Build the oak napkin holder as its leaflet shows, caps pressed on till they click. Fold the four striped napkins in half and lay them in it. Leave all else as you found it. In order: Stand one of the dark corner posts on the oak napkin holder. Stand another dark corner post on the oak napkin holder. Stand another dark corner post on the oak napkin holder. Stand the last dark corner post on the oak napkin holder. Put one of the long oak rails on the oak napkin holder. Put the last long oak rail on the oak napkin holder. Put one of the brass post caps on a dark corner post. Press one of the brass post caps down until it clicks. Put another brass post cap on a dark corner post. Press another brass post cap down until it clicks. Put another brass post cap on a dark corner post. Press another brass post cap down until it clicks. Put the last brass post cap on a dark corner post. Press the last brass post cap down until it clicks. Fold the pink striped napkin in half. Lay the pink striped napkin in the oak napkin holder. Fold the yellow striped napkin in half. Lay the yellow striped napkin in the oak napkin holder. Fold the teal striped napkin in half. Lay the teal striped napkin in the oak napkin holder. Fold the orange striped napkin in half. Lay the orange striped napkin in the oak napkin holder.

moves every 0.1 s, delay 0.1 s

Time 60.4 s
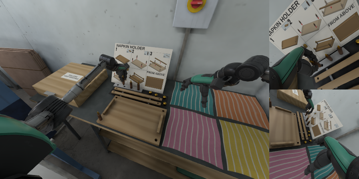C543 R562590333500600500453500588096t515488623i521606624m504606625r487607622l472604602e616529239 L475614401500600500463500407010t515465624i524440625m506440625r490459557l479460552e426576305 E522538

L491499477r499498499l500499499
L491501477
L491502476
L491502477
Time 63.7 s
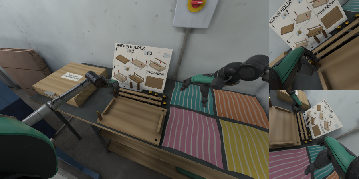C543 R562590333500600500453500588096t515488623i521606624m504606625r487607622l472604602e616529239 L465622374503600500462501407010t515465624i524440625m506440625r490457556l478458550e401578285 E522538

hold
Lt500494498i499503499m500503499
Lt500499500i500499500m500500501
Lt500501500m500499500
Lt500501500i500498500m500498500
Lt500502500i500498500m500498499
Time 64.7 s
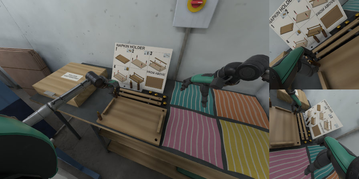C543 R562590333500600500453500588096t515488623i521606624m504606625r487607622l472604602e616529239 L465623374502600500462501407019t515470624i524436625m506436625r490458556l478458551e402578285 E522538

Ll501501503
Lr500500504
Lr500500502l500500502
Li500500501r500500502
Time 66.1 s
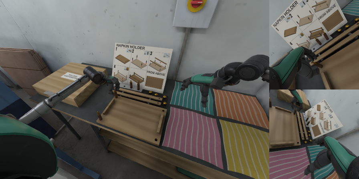C543 R562590333500600500453500588096t515488623i521606624m504606625r487607622l472604602e616529239 L465617374503600500462501407032t515477624i524430626m506430626r490459566l479461560e400576286 E522538

L514481514
L523490522500500501500
L529496528
L531498529500500501500
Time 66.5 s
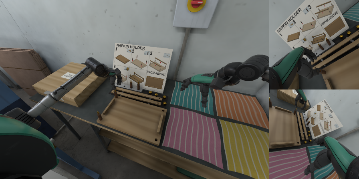C543 R562590333500600500453500588096t515488623i521606624m504606625r487607622l472604602e616529239 L470608380502600500463501407032t515477624i524430626m506430625r490459566l479461560e407576293 E522538

L531498529
L531498529501500501500
L528503526
L523511521501500501500
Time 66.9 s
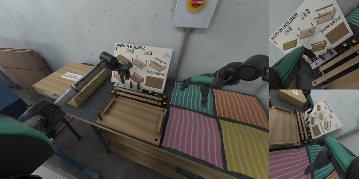C543 R562590333500600500453500588096t515488623i521606624m504606625r487607622l472604602e616529239 L481607390501600499462500407032t515477624i524430626m506430625r490459566l479461560e423577303 E522538

L515518514
L506523507
L501524502
L499521500
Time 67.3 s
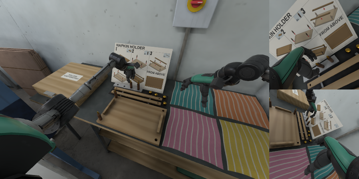C543 R562590333500600500453500588096t515488623i521606624m504606625r487607622l472604602e616529239 L489614398500600499462499407032t515477624i524430626m506430625r490459566l479461560e432577307 E522538

L500516500
L500513500
L500509500
L500506500
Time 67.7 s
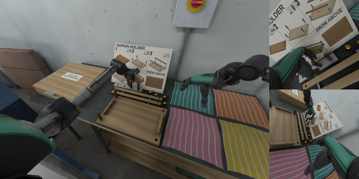C543 R562590333500600500453500588096t515488623i521606624m504606625r487607622l472604602e616529239 L489621398500600500462500407032t515477624i524430626m506430625r490459566l479461560e433579306 E522538

L500503499
hold
hold
hold
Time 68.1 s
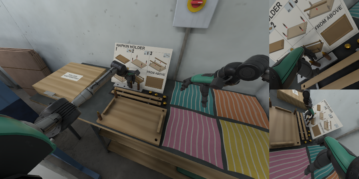C543 R562590333500600500453500588096t515488623i521606624m504606625r487607622l472604602e616529239 L489623398500600500462500407032t515477624i524430626m506430625r490459566l479461560e433579305 E522538

L500500500t500495500i500507500m500506500
Lt500489500i500511500m500511500
Lt501496499i500503499m500502499
Lt501500500i500502499m500502499
Lt500498500i500503500m500503500
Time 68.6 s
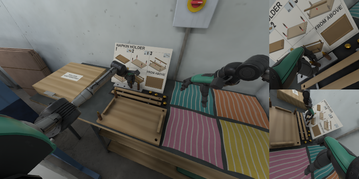C543 R562590333500600500453500588096t515488623i521606624m504606625r487607622l472604602e616529239 L489623398500600500462500407018t515470624i524437625m507436625r490459566l479461560e433579305 E522538

Lt500498501i500504501m500504501
Lt500496500i500504500m500504500
Lt500499500
Lt500493498i499504498m500504498r500500499l500500499
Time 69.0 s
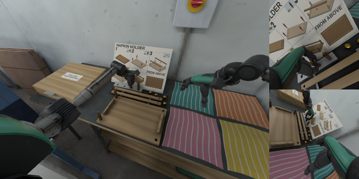C543 R562590333500600500453500588096t515488623i521606624m504606625r487607622l472604602e616529239 L489623398500600500462500407014t515469624i524440626m507439625r490459566l479461560e433579305 E522538

Lt501488496i499506498m499506497r500500497l500500497
Lt501486495i499507498m499507497
Lt501487496r500500497
Lr500500497l501499498
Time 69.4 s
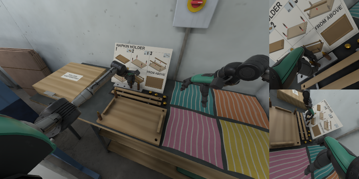C543 R562590333500600500453500588096t515488623i521606624m504606625r487607622l472604602e616529239 L489623398500600500462500407010t516466623i524442625m506440625r490459564l479460557e433579305 E522538

Ll501499498
Lr500500497l501499498
Lr500500497l500500498
hold
L500498500r500499497l500500498
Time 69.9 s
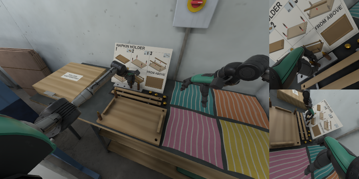C543 R562590333500600500453500588096t515488623i521606624m504606625r487607622l472604602e616529239 L489623398500600500462500407010t515466624i524442625m506441625r490459560l479459554e433579305 E522538

L500496500
L500493500
L500491500i498506498r500499498l500499498
L500488499
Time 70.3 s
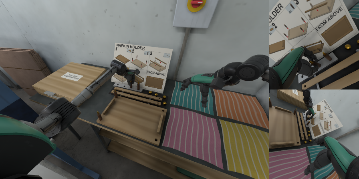C543 R562590333500600500453500588096t515488623i521606624m504606625r487607622l472604602e616529239 L489621398500600500462500407010t515466624i524442625m506441625r490459557l479459552e433579305 E522538

L499486498
L499482494
L499479488500501500500
L502482478500502500500
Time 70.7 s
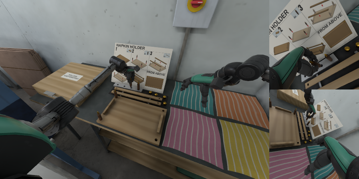C543 R562590333500600500453500588096t515488623i521606624m504606625r487607622l472604602e616529239 L489615396500600500462500407010t515466624i523442625m506441625r490458556l478458551e432578306 E522538

L508490468499503500500
L512497461499504500500
L514500459499505500500e484506488
L514500459499505500500
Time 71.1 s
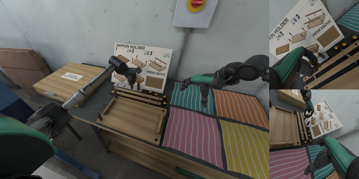C543 R562590333500600500453500588096t515488623i521606624m504606625r487607622l472604602e616529239 L492611383500600500458500409010t515466624i523442625m506441625r490458556l478458551e426580302 E522538

L514500459499505500500
L514500459500505500500
L514500459499505500500t500489497r499499500
L514499459499505500500
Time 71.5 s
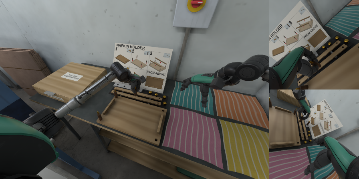C543 R562590333500600500453500588096t515488623i521606624m504606625r487607622l472604602e616529239 L498611367500600501452501412010t515466624i523442625m506441625r490458556l478458551e420583297 E522538

L514499460499505500500
L514500460499505500500
L514500459499505500500
L514499460500505500500
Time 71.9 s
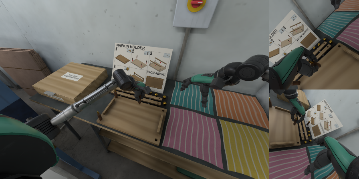C543 R562590333500600500453500588096t515488623i521606624m504606625r487607622l472604602e616529239 L504611350500600500446500416010t515466624i523442625m506441625r489457556l478458551e418585293 E522538

L514499460500505500500
L514499459499505500500
L514499459499505500500
L514500460500505500500
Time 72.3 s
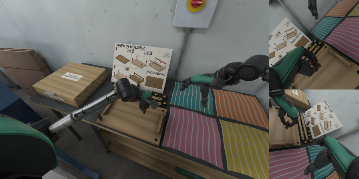C543 R562590333500600500453500588096t515488623i521606624m504606625r487607622l472604602e616529239 L510610333500600500440500420010t515466624i523442625m506441625r489457556l478458551e417588290 E522538

L514499460500504500500
L514499460499504500500
L514500460499505500500
L513502463500504500500
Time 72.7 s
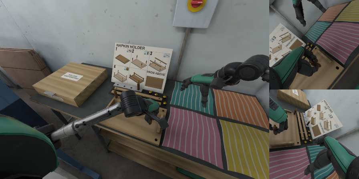C543 R562590333500600500453500588096t515488623i521606624m504606625r487607622l472604602e616529239 L515610317500600500435500424010t515466624i523442625m506441625r489457556l478458551e420591287 E522538

L512504469500503500500
L510508476
L507510483
L504510490
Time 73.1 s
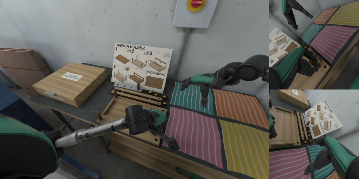C543 R562590333500600500453500588096t515488623i521606624m504606625r487607622l472604602e616529239 L520613305500600500433500426010t515466624i523442625m506441625r489457556l478458551e423595284 E522538

L502509496
L501507499
L500505500
L499503500
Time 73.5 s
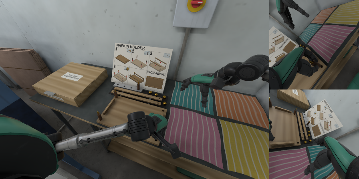C543 R562590333500600500453500588096t515488623i521606624m504606625r487607622l472604602e616529239 L521616303500600500433500426010t515466624i523442625m506441625r489457556l478458551e424596282 E522538

hold
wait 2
L500500500
L501501500
L501503500499500500500
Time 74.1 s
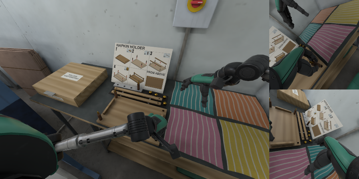C543 R562590333500600500453500588096t515488623i521606624m504606625r487607622l472604602e616529239 L521617303500600500433500426010t515466624i523442625m506441625r489457556l478458551e423596282 E522538

L501504500
L500504500
L500504499
L500504499
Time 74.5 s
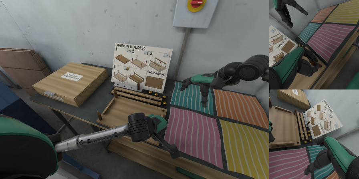C543 R562590333500600500453500588096t515488623i521606624m504606625r487607622l472604602e616529239 L521619303500600499433499426010t515466624i523442625m506441625r489457556l478458551e423596281 E522538

L500505500
L500505500
L500505500
L500505500e499498501
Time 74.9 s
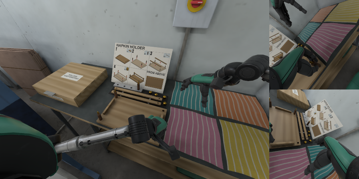C543 R562590333500600500453500588096t515488623i521606624m504606625r487607622l472604602e616529239 L521621303500600499433499426010t515466624i523442625m506441625r489457556l478458551e422596281 E522538

L500506500e498498501
L500505500
L500504500
hold
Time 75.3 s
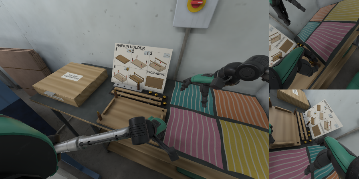C543 R562590333500600500453500588096t515488623i521606624m504606625r487607622l472604602e616529239 L521623303500600499433500426010t515466624i523442625m506441625r489457556l478458551e422596281 E522538

L499502499
hold
hold
hold
Lt500494498i500503499m500503499
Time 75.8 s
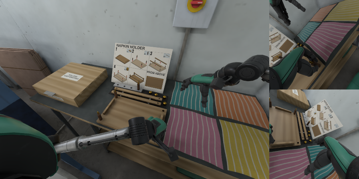C543 R562590333500600500453500588096t515488623i521606624m504606625r487607622l472604602e616529239 L521623303500600499433500426010t515466624i523442625m506441625r489457556l478458551e421596281 E522538

Lt500499500i500501500m500501500
Lt500501500i500499500m500499500
Lt500502500i500498500m500498500
L500500500500500501500t500502500i500497500m500498500
Lt500503500i500497500m500497500
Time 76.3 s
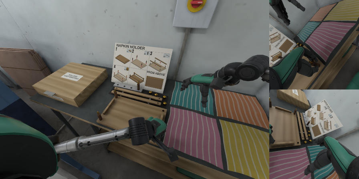C543 R562590333500600500453500588096t515488623i521606624m504606625r487607622l472604602e616529239 L521624303500600499433499426014t514469624i524440625m506439625r489457556l478458551e421596280 E522538

Lt500505500i500493500m500495500r500502503l500501503
L500500500r501503504
Lr500502506l501502506
Lt501501500m501498500l500501504
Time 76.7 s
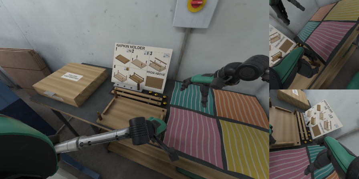C543 R562590333500600500453500588096t515488623i521606624m504606625r487607622l472604602e616529239 L521624303499600499433499426024t514473624i524434625m506434625r490460559l478459553e422596281 E522538

Lr500500502l500500503
Lr500500502l500500502
Lr500500502
Lr500500502l501500502
Lr500500502
L500498500t500503500i500497500m500497500r500500502l501500501
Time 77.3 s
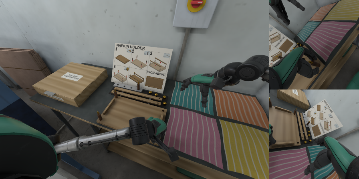C543 R562590333500600500453500588096t515488623i521606624m504606625r487607622l472604602e616529239 L521624303499600499433499426026t515474624i524433625m507432625r490460564l478460558e422596281 E522538

L500495500
L500490499i500497500l500501501
L500486499
L500481500
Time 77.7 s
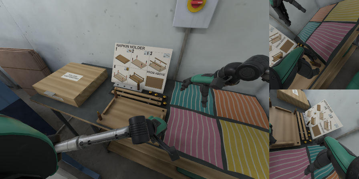C543 R562590333500600500453500588096t515488623i521606624m504606625r487607622l472604602e616529239 L521621303499600499433499426032t515476624i524430625m507430625r490460566l479461560e422596281 E522538

L500477501
L499476502
L499476505
L497480514500499500500
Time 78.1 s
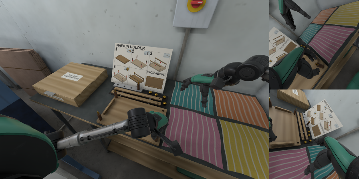C543 R562590333500600500453500588096t515488623i521606624m504606625r487607622l472604602e616529239 L521612304500600499433499426032t515477624i524430625m507430625r490460566l478461560e425596283 E522538

L494487526500497500500
L492494536500495500500
L492498541500495500500
L491500541500495500500
